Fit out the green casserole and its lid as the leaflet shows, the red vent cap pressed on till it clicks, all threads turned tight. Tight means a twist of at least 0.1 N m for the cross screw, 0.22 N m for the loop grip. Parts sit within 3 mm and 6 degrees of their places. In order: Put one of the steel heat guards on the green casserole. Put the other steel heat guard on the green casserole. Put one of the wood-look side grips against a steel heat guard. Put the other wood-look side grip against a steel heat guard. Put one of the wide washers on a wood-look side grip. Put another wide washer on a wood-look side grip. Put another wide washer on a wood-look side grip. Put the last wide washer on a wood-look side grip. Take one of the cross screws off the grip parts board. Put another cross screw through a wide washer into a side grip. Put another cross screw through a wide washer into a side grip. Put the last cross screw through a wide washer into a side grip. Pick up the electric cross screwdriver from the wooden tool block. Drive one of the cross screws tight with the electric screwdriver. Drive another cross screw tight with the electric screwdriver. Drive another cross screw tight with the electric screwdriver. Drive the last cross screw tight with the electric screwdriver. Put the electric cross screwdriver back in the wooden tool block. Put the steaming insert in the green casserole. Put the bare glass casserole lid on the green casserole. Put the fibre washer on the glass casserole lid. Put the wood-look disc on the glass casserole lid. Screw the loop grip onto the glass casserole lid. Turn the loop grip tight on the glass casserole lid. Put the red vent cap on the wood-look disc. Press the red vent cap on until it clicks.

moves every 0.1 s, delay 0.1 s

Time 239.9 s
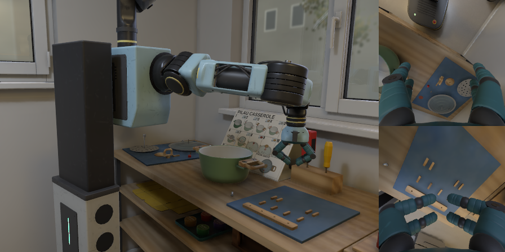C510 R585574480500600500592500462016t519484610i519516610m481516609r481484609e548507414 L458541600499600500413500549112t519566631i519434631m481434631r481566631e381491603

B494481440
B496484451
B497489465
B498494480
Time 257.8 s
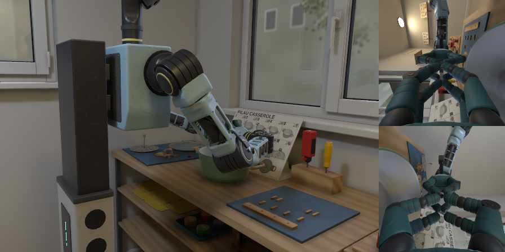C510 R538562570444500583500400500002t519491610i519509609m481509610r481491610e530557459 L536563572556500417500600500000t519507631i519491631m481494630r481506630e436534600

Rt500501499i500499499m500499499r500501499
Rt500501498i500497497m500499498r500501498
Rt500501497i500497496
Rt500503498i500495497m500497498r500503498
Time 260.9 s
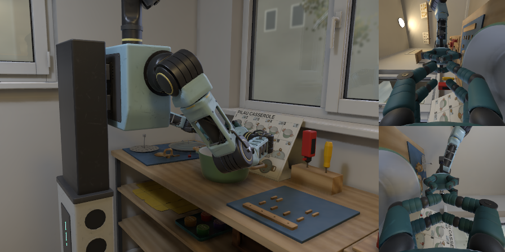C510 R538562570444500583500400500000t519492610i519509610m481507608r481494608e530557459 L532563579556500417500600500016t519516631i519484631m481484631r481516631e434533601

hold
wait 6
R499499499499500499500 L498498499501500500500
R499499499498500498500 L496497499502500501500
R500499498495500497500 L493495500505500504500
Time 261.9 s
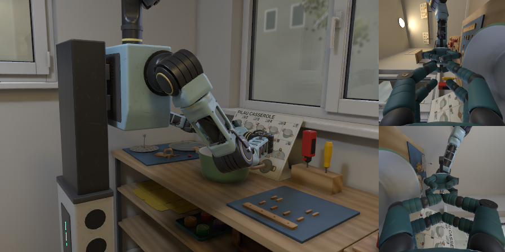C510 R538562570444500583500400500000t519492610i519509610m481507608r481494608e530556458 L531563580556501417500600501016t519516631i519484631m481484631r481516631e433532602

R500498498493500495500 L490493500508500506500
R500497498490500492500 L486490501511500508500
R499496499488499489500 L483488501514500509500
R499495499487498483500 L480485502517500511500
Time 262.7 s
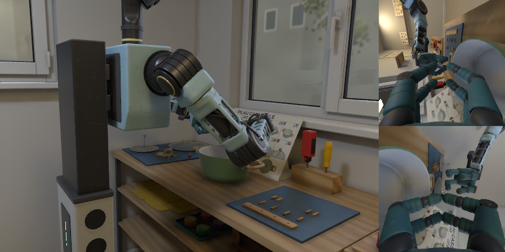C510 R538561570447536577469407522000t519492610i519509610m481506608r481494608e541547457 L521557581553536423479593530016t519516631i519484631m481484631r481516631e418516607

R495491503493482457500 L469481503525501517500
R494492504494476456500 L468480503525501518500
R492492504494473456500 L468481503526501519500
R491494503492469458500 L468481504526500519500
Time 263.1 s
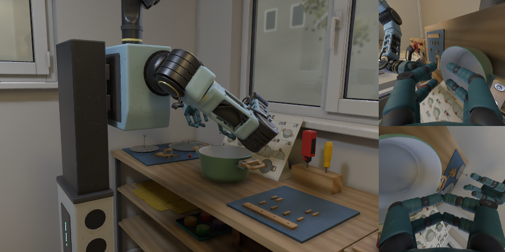C510 R536559572456565562427434517000t519492610i519509610m481506608r481494608e548536464 L511551583543564437464576553016t519516631i519484631m481484631r481516631e411507607

R491495503491467460500 L468482504526500518500
R491496503489464462500 L468482504526500518500
R490498502488462464500 L468483503525500518500
R491499499487461468500 L469484503524501517500
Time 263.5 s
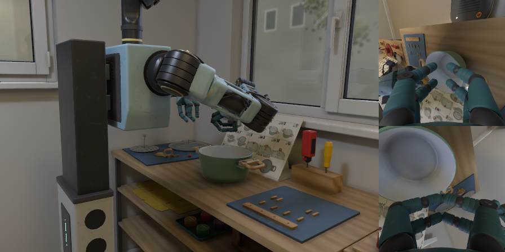C510 R533559573471587541404473490000t519492610i519509610m481507608r481494608e548524476 L500546585529587459451550571016t519516631i519484631m481484631r481516631e408503607

R493500496486460471500 L470486503522501517500
R496501493486459475500 L472488503520500515500
R499501490487458478500 L474490502519500514500
R502501487488457483500 L476493501516500512500
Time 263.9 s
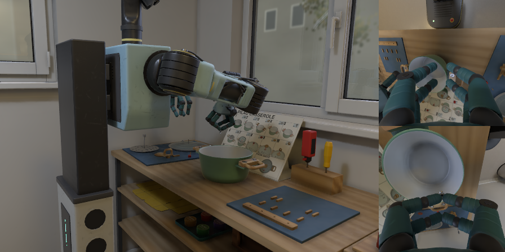C510 R532559572487598517414498450000t519492610i519509610m481507608r481494608e543514487 L491542588514597482445523580016t519516631i519484631m481484631r481516631e408501607

R504501483490457486500 L477495501514501511500
R507501480492457490500 L480497500510501509500
R508501478494457493500e505500494 L483498500508501507500
R511500476497457496500e511501489 L486499500
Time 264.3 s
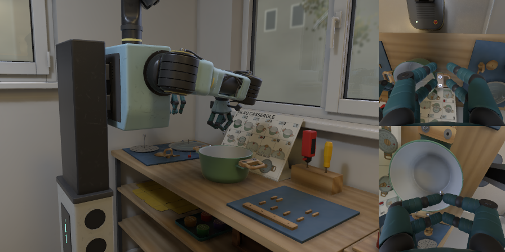C510 R533560566498600502447501415000t519492610i519509610m481507608r481494608e543511488 L483541589503600497444504582016t519516631i519484631m481484631r481516631e408500607

R513501475498457498500 L489499500
R514503474499456500500
R515505473500456500500 L496499499
R516508473500456500500
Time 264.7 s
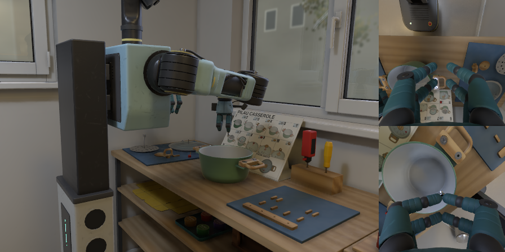C510 R537561559500600500493500400000t519492610i519509610m481507608r481494608e548512481 L480541590501600500444500583016t519516631i519484631m481484631r481516631e406500606

R518510472500457500500
R519512473499457500500
R519514473499457500500
R519515475500457500500
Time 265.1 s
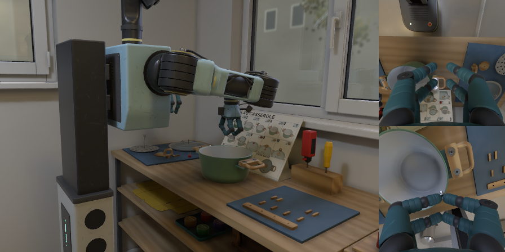C510 R543564550501600500540500408000t519492610i519509610m481507608r481494608e553513473 L480541590500600500444500583016t519516631i519484631m481484631r481516631e406500606

R519516476500457500500
R518517478500457500500
R518517480499456500500
R517517482499457500500
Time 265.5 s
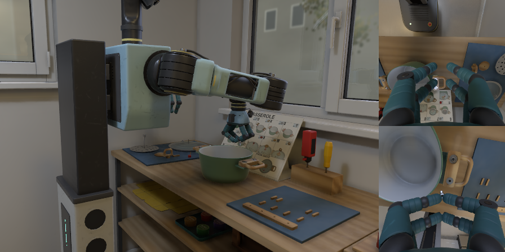C510 R549570543500600500578500437000t519492610i519509610m481507608r481494608e556514466 L480541590500600500444500583016t519516631i519484631m481484631r481516631e406500606

R516517484500457500500
R514517487500458500500
R513516490500460500500
R510515493500465500500
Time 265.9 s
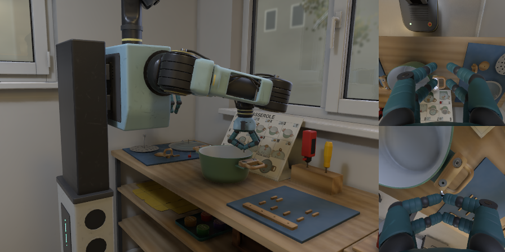C510 R554575538500600500598500480000t519492610i519509610m481507608r481494608e557515462 L480541590500600500444500583016t519516631i519484631m481484631r481516631e406500606

R508513496500471500500
R505511497500478500500
R503509498500484500500
R501507499500490500500
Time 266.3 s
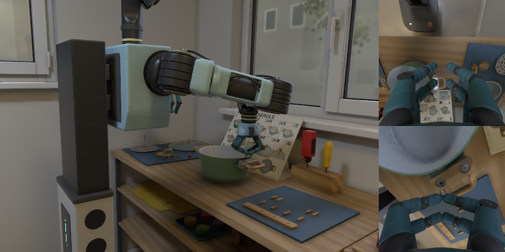C510 R557580537500600500599500512000t519492610i519509610m481507608r481494608e557516461 L480541590500600500444500583016t519516631i519484631m481484631r481516631e406500606

R500505499
hold
hold
R500500499501500500500
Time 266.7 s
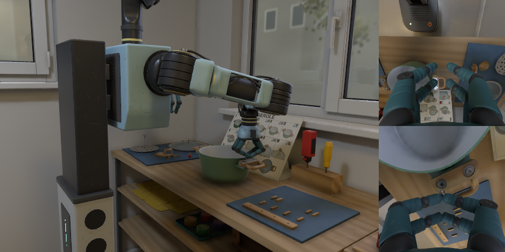C510 R557581537500600500598500518000t519492610i519509610m481507608r481494608e556516461 L480541590500600500444500583016t519516631i519484631m481484631r481516631e406500606

hold
hold
hold
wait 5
R497499500500510500500
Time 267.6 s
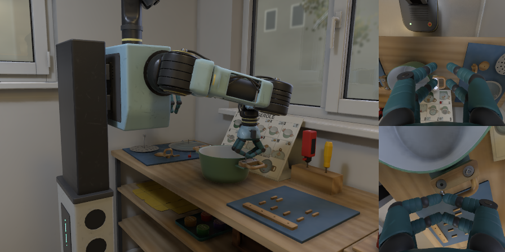C510 R557581537500600500598500518000t519492610i519509610m481507608r481494608e557517461 L480541590500600500444500583016t519516631i519484631m481484631r481516631e406500606

R494499501500518500500
R494499501500518500500
hold
hold
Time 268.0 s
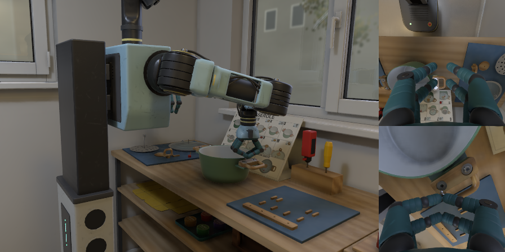C510 R556581538500600500600500502000t519492610i519509610m481507608r481494608e556517462 L480541590500600500444500583016t519516631i519484631m481484631r481516631e406500606

hold
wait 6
R500501502
R500503505
R500505506
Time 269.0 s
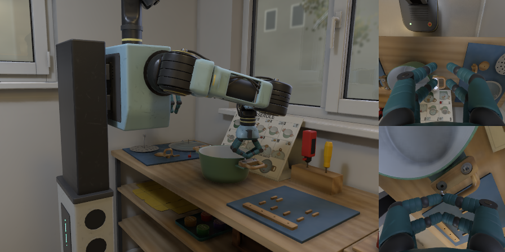C510 R556581538500600500600500501000t519492610i519509610m481507608r481494608e556517463 L480541589500600500444500583016t519516631i519484631m481484631r481516631e406500606

R499505504
hold
hold
hold
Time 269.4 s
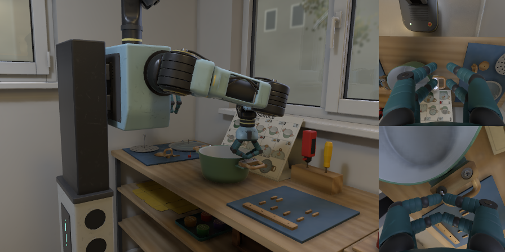C510 R556583540500600500600500501000t519492610i519509610m481507608r481494608e555518464 L480541590500600500444500583016t519516631i519484631m481484631r481516631e406500606

hold
R500501499
R500503499
R500504499
R500503498
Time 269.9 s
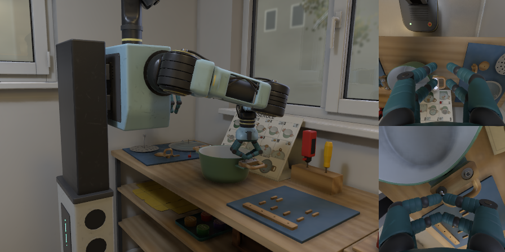C510 R556584540500600500600500501000t519492610i519509610m481507608r481494608e555518464 L480541590500600500444500583016t519516631i519484631m481484631r481516631e406500606

R500502498
R500502498
R500502499
R499501500
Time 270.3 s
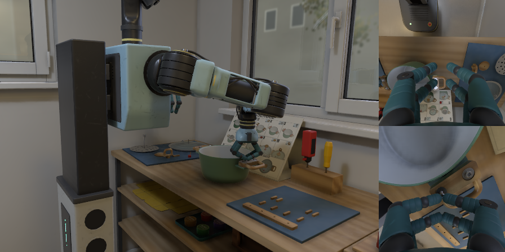C510 R556585540500600500600500501000t519492610i519509610m481507608r481494608e555518464 L480541590500600500444500583016t519516631i519484631m481484631r481516631e406500606

hold
R498500500
R499501499
hold
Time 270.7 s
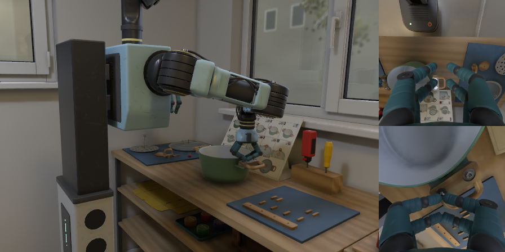C510 R556585540500600500600500501000t519492610i519509610m481507608r481494608e555519464 L480541590500600500444500583016t519516631i519484631m481484631r481516631e406500606

R500502498
R500499498
hold
hold
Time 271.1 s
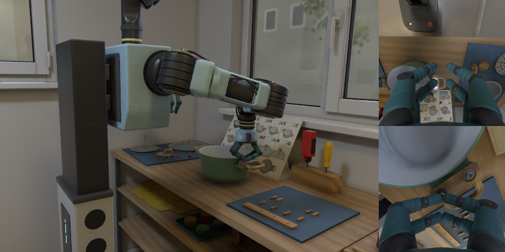C510 R556585540500600500600500501000t519492610i519509610m481507608r481494608e555519464 L480541590500600500444500583016t519516631i519484631m481484631r481516631e406500606

hold
hold
hold
hold
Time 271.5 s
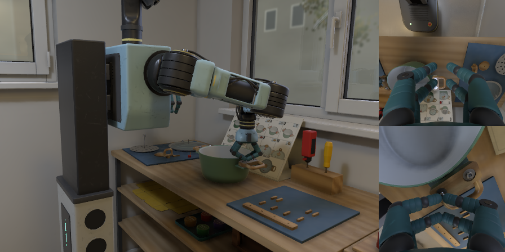C510 R556585540500600500600500501000t519492610i519509610m481507608r481494608e555519464 L480541590500600500444500583016t519516631i519484631m481484631r481516631e406500606

R500498499
R500498498
hold
hold
R500500498
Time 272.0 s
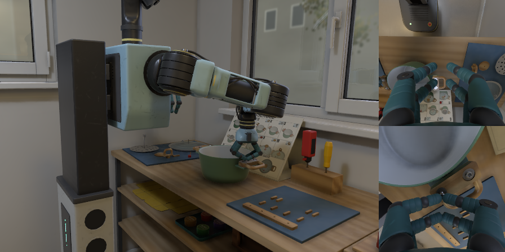C510 R556585540500600500600500501000t519492610i519509610m481507608r481494608e555518464 L480541590500600500444500583016t519516631i519484631m481484631r481516631e406500606

R500501498
hold
R500501499
R501500499
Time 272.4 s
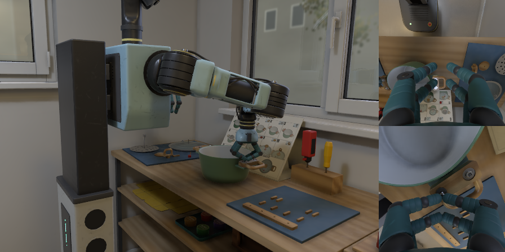C510 R556585540500600500600500501000t519492610i519509610m481507608r481494608e555519464 L480541590500600500444500583016t519516631i519484631m481484631r481516631e406500606

R501500499
hold
hold
R499500498
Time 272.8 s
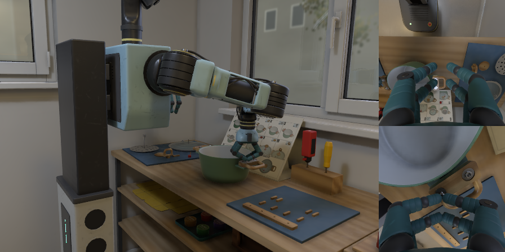C510 R556585540500600500600500501000t519492610i519509610m481507608r481494608e555519464 L480541590500600500444500583016t519516631i519484631m481484631r481516631e406500606

hold
R498500498
R498500499
R498500499
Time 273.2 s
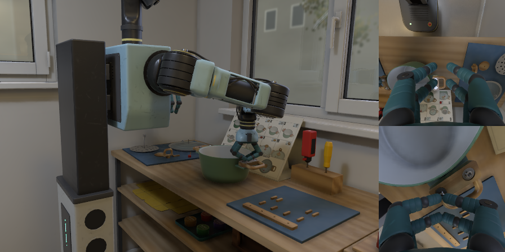C510 R556585540500600500600500501000t519492610i519509610m481506608r481494608e555519464 L480541590500600500444500583016t519516631i519484631m481484631r481516631e406500606

hold
hold
R500500499
hold
hold
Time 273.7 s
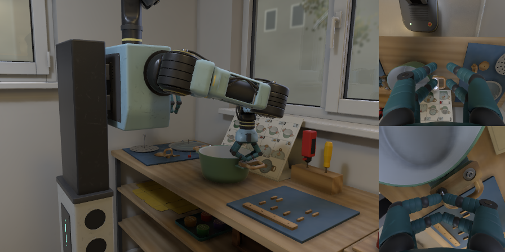C510 R556585540500600500600500501000t519492610i519509610m481506608r481494608e555519464 L480541590500600500444500583016t519516631i519484631m481484631r481516631e406500606

hold
hold
R500501498
hold
R500502498
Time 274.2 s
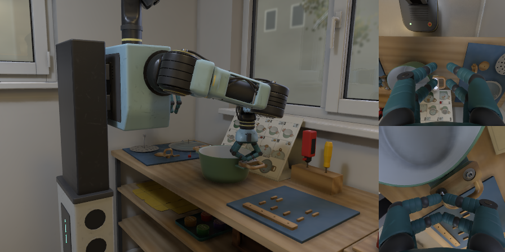C510 R556585540500600500600500501000t519492610i519509610m481507608r481494608e555519464 L480541590500600500444500583016t519516631i519484631m481484631r481516631e406500606

R500503498
R500505499
R500499499
hold
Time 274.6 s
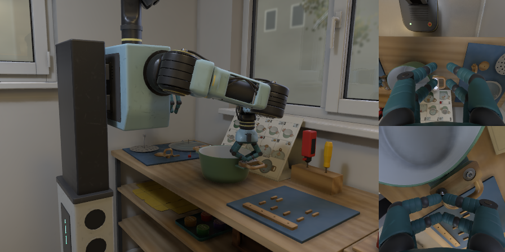C510 R556585540500600501600500501000t519492609i519509610m481507608r481494608e555519464 L480541589500600500444500583016t519516631i519484631m481484631r481516631e406500606

hold
hold
hold
hold
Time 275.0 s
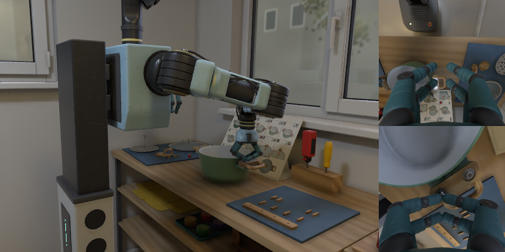C510 R556585540500600500600500501000t519492609i519509610m481507608r481494608e555519464 L480541590500600500444500583016t519516631i519484631m481484631r481516631e406500606

hold
R499500499
R500500499
hold
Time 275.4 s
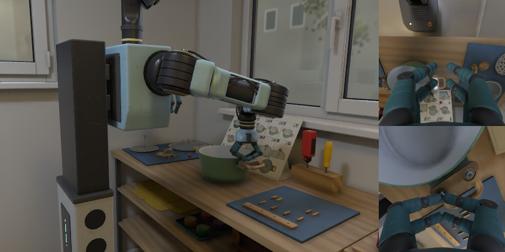C510 R556585540500600500600500501000t519492610i519509610m481507608r481494608e555519464 L480541590500600500444500583016t519516631i519484631m481484631r481516631e406500606

R501500499
hold
hold
R499500498
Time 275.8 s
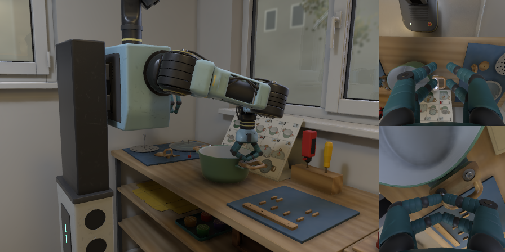C510 R556585540500600500600500501000t519493609i519509610m481507608r481494608e555519464 L480541590500600500444500583016t519516631i519484631m481484631r481516631e406500606

hold
R498500498
hold
R498500499
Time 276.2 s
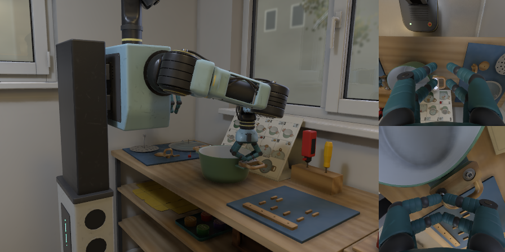C510 R556585540500600500600500501000t519492610i519509610m481507608r481494608e555519464 L480541590500600500444500583016t519516631i519484631m481484631r481516631e406500606

hold
hold
R500500498
hold
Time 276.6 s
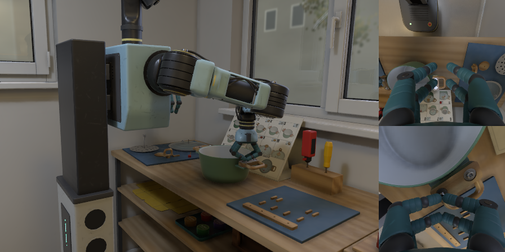C510 R555585540500600500600500501000t519492610i519509610m481507608r481494608e555519464 L480541590500600500444500583016t519516631i519484631m481484631r481516631e406500606

hold
R500500499
hold
hold
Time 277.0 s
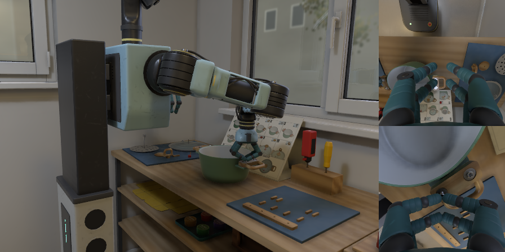C510 R555585540500600500600500501000t519492610i519509610m481507608r481494608e555519464 L480541590500600500444500583016t519516631i519484631m481484631r481516631e406500606

hold
hold
R500501499
hold
R500502498
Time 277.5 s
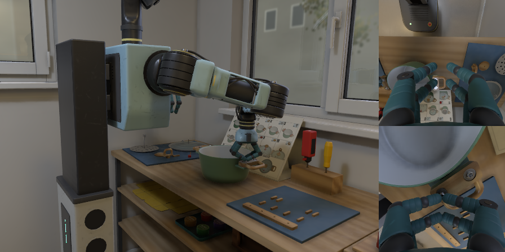C510 R555585540500600500600500501000t519492610i519509610m481507608r481494608e555519464 L480541590500600500444500583016t519516631i519484631m481484631r481516631e406500606

R500503498
R500500499
hold
R500499499
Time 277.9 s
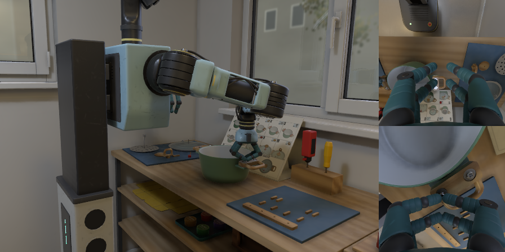C510 R555585540500600500600500501000t519492610i519509610m481507608r481494608e555519464 L480541589500600500444500583016t519516631i519484631m481484631r481516631e406500606

hold
hold
hold
hold
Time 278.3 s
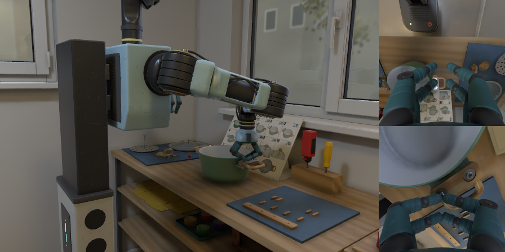C510 R556585540500600500600500501000t519492610i519509610m481507608r481494608e555519464 L480541590500600500444500583016t519516631i519484631m481484631r481516631e406500606

R500499498
R500498498
R500498499
hold
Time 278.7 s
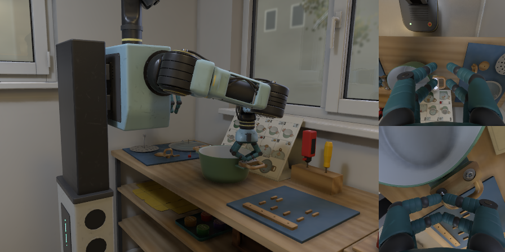C510 R556585540500600500600500501000t519492610i519509610m481507608r481494608e555518464 L480541590500600500444500583016t519516631i519484631m481484631r481516631e406500606

hold
R500500499
R500501499
hold
R500501499
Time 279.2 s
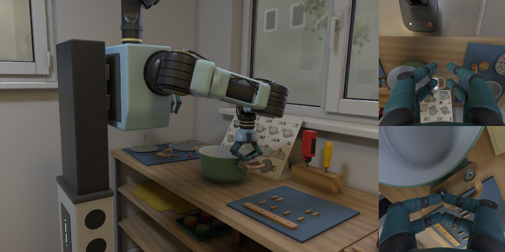C510 R556585540500600500600500501000t519492610i519509610m481506608r481494608e555519464 L480541590500600500444500583016t519516631i519484631m481484631r481516631e406500606

hold
hold
hold
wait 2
R499500498
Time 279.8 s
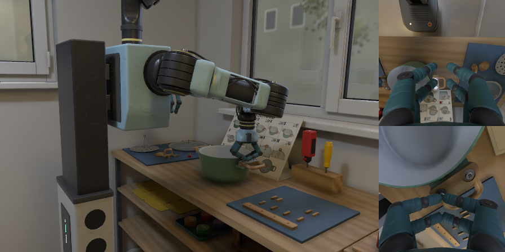C510 R556585541500600500600500501000t519492610i519509610m481507608r481494608e555519464 L480541590500600500444500583016t519516631i519484631m481484631r481516631e406500606

hold
R498500499
R498500499
hold
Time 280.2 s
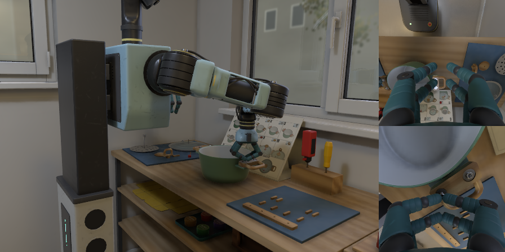C510 R556585541500600500600500501000t519492610i519509610m481507608r481494608e555519464 L480541590500600500444500583016t519516631i519484631m481484631r481516631e406500606

hold
R500500498
R501500498
hold
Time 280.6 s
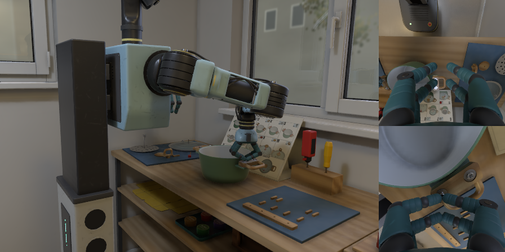C510 R555585541500600500600500501000t519492610i519509610m481507608r481494608e555519464 L480541590500600500444500583016t519516631i519484631m481484631r481516631e406500606

hold
hold
hold
R500501499
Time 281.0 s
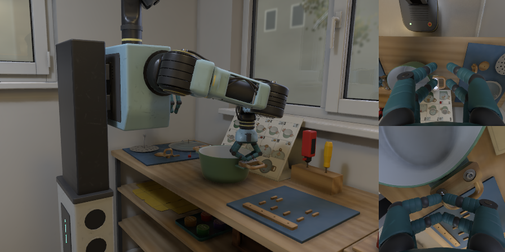C510 R556585540500600500600500501000t519492609i519509610m481507608r481494608e555519464 L480541590500600500444500583016t519516631i519484631m481484631r481516631e406500606

hold
R500502499
R500503499
R500504498
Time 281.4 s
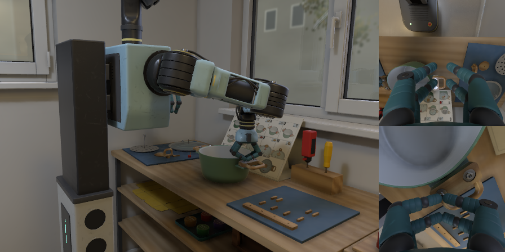C510 R556585541500600500600500501000t519493609i519509611m481507608r481494608e555519465 L480541590500600500444500583016t519516631i519484631m481484631r481516631e406500606

R499503499
R499503498
hold
Ri500496497
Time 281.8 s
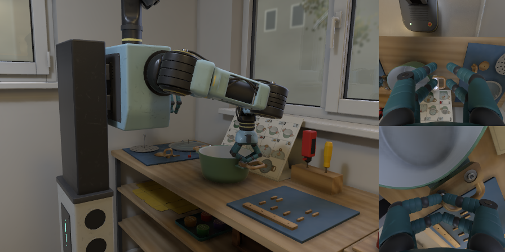C510 R556587541500600500600500501000t519494609i519508610m481507608r481494608e555519465 L480541590500600500444500583016t519516631i519484631m481484631r481516631e406500606

hold
R499500499
R499500499
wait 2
Rt500498500i500500499m500501500r500499500
Rt500494500i500505499m500506500r500494500
Rt500491501i500508500m500509501r500491501
